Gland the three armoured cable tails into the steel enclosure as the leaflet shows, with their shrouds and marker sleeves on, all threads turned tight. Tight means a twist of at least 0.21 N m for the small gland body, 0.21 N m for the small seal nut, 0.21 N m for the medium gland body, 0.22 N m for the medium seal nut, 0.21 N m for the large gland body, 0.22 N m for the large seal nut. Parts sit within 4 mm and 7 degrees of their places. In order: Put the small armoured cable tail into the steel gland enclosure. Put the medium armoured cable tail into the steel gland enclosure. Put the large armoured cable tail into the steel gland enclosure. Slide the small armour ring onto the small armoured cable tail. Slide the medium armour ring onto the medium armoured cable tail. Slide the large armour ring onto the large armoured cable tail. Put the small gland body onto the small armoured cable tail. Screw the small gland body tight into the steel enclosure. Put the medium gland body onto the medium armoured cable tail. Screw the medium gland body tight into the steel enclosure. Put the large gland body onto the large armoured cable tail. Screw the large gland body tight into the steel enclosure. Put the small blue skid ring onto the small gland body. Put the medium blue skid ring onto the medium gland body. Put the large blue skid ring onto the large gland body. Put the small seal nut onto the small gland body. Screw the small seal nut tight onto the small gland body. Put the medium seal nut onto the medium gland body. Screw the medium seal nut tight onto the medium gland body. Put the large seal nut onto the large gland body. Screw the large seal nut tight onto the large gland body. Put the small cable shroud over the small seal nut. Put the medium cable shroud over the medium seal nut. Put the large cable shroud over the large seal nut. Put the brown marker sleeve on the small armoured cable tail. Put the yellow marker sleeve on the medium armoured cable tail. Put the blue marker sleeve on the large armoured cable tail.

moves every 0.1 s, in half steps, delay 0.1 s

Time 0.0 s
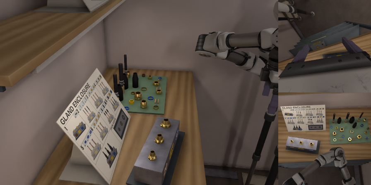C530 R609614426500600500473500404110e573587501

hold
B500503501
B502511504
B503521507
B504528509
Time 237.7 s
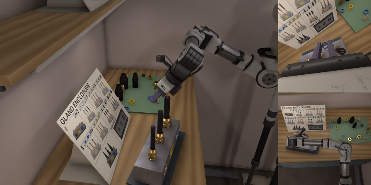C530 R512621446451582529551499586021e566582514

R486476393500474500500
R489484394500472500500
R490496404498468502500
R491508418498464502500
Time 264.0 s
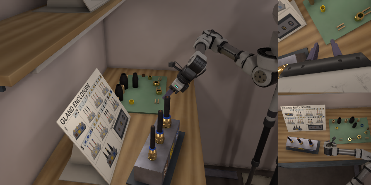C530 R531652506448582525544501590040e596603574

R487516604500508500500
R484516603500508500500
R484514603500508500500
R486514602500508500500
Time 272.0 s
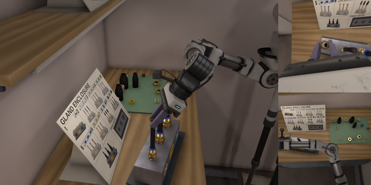C530 R509620407443582497496501600027e562591494

hold
hold
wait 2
R500504502
R498508502
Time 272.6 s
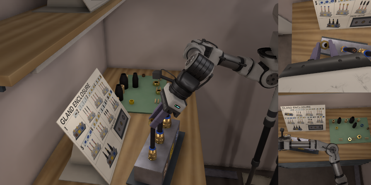C530 R509620407443582497495501600027e562591494

R498514502
R500518502
R500526500
R500534500
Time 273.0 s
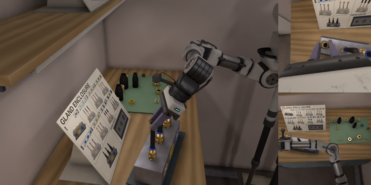C530 R509623407443582497495501600027e562592495

R500548500
R500560500
R500564500
R500564500
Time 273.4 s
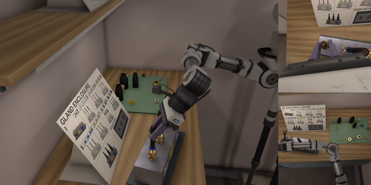C530 R509634407443582497495501600027e560597496

R500554500
R500544500
R500528500
R502518500
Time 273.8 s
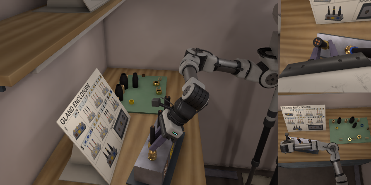C530 R509645407443582497496501600027e559602497

R500510500
R500508500500502500500
R498504498500514500500
R498504500500528500500
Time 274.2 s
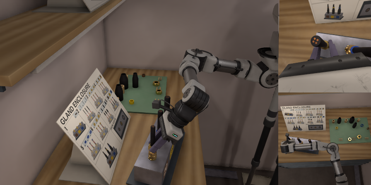C530 R509646407443582498497501600027e558603497

R498504500500534500500
R498504500500536500500
R500504500500536500500
R500504500500536500500
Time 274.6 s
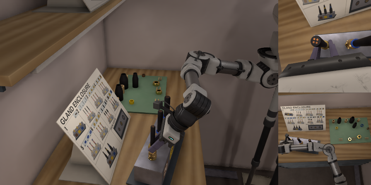C530 R509646408444582512522501597027e559603489

R500504500500534500500
R500504500500532500500
R500504498500520500500
hold
